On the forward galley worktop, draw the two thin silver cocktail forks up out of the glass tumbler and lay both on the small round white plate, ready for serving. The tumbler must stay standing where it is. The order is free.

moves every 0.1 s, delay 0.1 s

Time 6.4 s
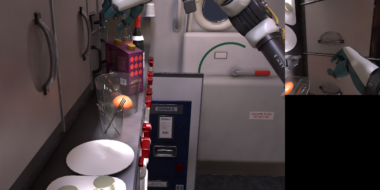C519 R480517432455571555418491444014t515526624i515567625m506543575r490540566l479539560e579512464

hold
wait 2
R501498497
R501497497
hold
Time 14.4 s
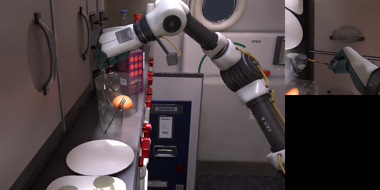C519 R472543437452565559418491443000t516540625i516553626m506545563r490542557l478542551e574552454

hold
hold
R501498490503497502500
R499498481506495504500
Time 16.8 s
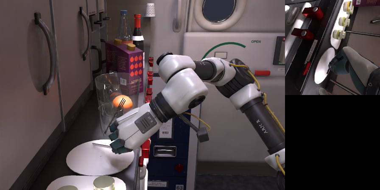C519 R484587402445565553443516420000t515541624i516553626m506545563r490542557l478542551e570558458

R503507500t500502499i500498499
R500500497t500499500i500501500
R498496495t500497500i500503500
R498495494t500495500i499505500
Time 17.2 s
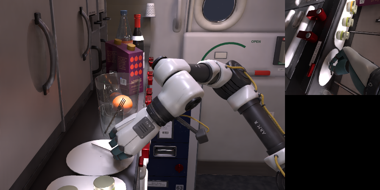C519 R484590401449568553443519420000t515539624i516555626m506545563r490542557l478542551e568558457

R498496495t500491500i499509499m500500502r500500502l500498503
R499496497t500493500i499507500m500499507r500498506l500499503
R500496498r500500505l501498505
R501497499499500500500i500501500m500500503r500499503l500500503
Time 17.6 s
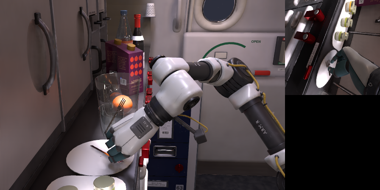C519 R483589400449568553443519420006t515532624i515562625m506544568r490541560l478540554e568556456

Rm500500502r500500502l500500503
Rm500500502r500500502l500500502
Rr500500502
R503492499t500495500i499505500m500500502r500500502l501500501
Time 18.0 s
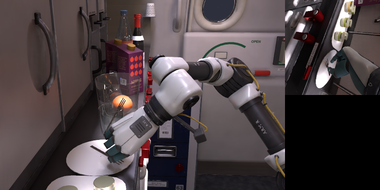C519 R483589400449568552443519420007t515531624i516563625m507543571r490541563l478540558e568556455

R505480498m500500502r500500502l501500501
R508470506500503501500m500500502
R511466520498506503500i500502500m500500502r500499501l500499501
R513468535495509505500l500499501
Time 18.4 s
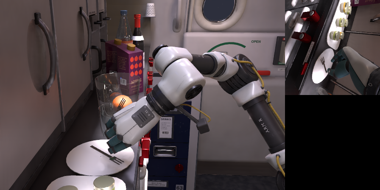C519 R485581401450568553441518421014t515526624i515567625m507544573r490541565l479540559e571553454

R513471546493510506500
R513474550493511506500
R513475549493512506500
R514476547494512506500
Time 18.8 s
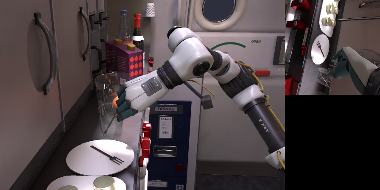C519 R490569422452570553428504430014t515526624i515568625m507544574r490540566l478539560e576564467

R513476546494512506500
R511479541495510505500
R509482533496509504500
R507488521498506503500
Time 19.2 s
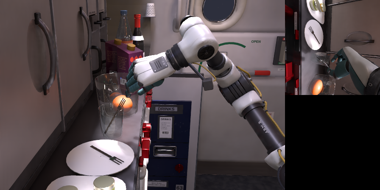C519 R494562438454570554420494440014t515526624i515568625m507544574r490540566l478539560e578570473

hold
R501497501
hold
R500498499500500500500
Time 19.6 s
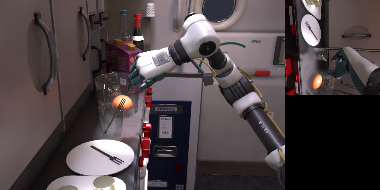C519 R496560442455570555418492444014t515526624i515568625m507544574r490540566l478539560e579572475

R500499498
R494504497501500501500
R488510495503500502500
R483514494503500503500
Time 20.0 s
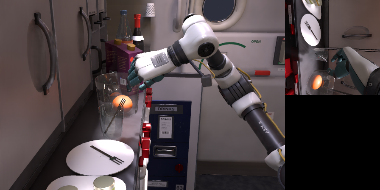C519 R493562441454569556418491443014t515526624i515568625m507544574r490540566l478539560e577574475

R482515494503499503500
R484514497t501505499i501496499m500500499r500500499l501500499
R488511500501500502500t501502500i500498500m499500500r500500501l501500500
R491509502t500503500i500497500m500500499r500501500l500500499
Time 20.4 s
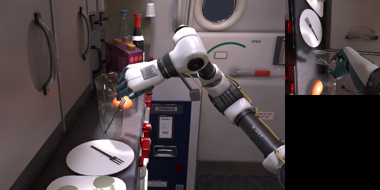C519 R486568440452566558419490443010t515529624i516565625m506544574r490540566l479539559e569581475

R493508502t500505499i500495499m500500497r500500497l500500498
R496505500t500498500i500501500m500500501r501500500l500500501
Rt500502500i500498500m500500501r500499500l501500500
Rt500497501i499503501r500500502l500500501
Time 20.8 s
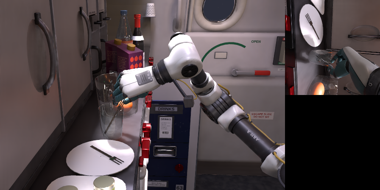C519 R484571441451566558419490443008t515530623i516564625m506543573r490540565l479539559e565587475

Rt500503501i500497501
Rt500503500i500496500
Rt500505500i500495500
Rt500505500i501494500
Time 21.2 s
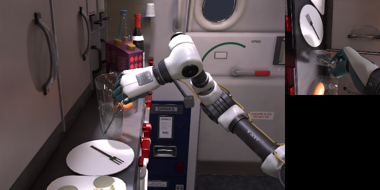C519 R484571441451565558419490443005t515532624i516562626m506543574r490540566l478539559e565587475

hold
Rt500504500i501494500
Rt500504500i501494500
Rt500504500i501494500
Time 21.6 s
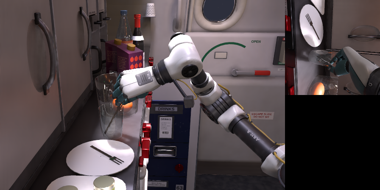C519 R484571441451566558419490443000t515537624i516556626m506543574r490540566l478539559e565587475

Ri500496499
Rt500504498i500495498r500500499
Rt501509496i501493497m500500497r500500497l501501498
Rt501510496i501495498
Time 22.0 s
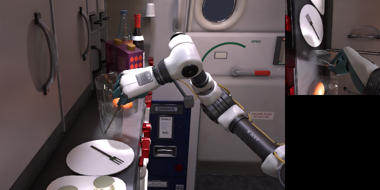C519 R484571441451566558419490443000t515536625i517551625m506543574r490540566l478539559e565587475

Rm500500497r500500497l501501497
Rt500509497m500500497r500500497
Rm500500497l500500498
Rm500500497r500500497l500500498
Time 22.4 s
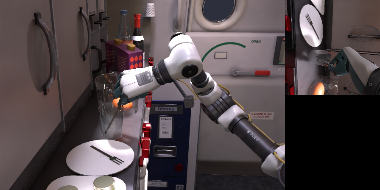C519 R484571441451566558419490443000t515536624i517550625m506544570r490540562l479540556e565587475

R501497499
Rm500500497r500501497l500501498
hold
hold
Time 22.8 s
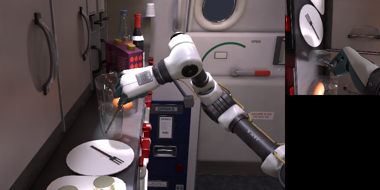C519 R484571441451566558419490443000t515536624i517550625m506544566r490541559l479540554e565587475

R498493495501500499500m500501498r500501498l500501498
R495488490
R493482487
R493478487
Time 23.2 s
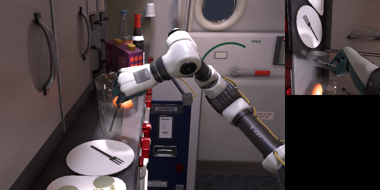C519 R482568439452566558418491443000t515537624i517549625m506545564r490542557l478542552e569579474

R495471491t502509498i500498499r499501500
R498465495
R500459498
R501457499
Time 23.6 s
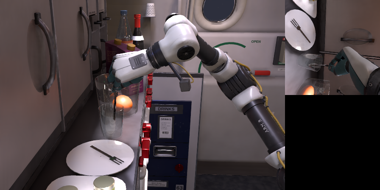C519 R480557436452566558418491443000t514538624i517550625m506545564r490542557l478542551e575563467

R501462499
R501471499
R501483500
Rt503509497
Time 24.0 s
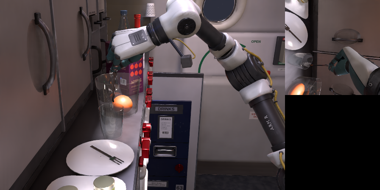C519 R480543436452566558418491443000t514538624i517550625m506545564r490542557l478542551e578553458

hold
hold
hold
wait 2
R501499500
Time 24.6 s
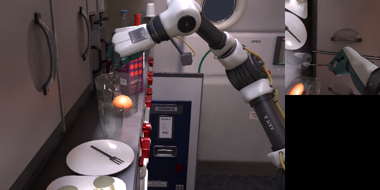C519 R480543436452566558418491443000t514538624i517550625m506545564r490542557l478542551e579552457

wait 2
R502499499
hold
Rt504509497
R498498494501499500500
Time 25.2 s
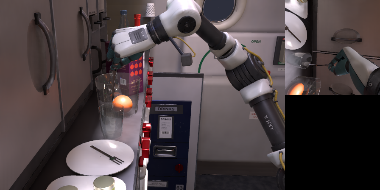C519 R480543436452565558418491443000t514538624i517550625m506545564r490542557l478542551e579552457

R493497484501496500500
R487499473502494500500
R482502464503492500500
R479512461504489500500
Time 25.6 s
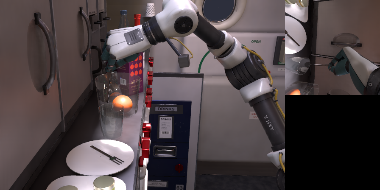C519 R475543427448564556423493437000t515538624i517550625m506545564r490542557l478542551e576549452

R480524463504488500500
R482533467504487499500
R483536468504487499500
R487534470503489499500
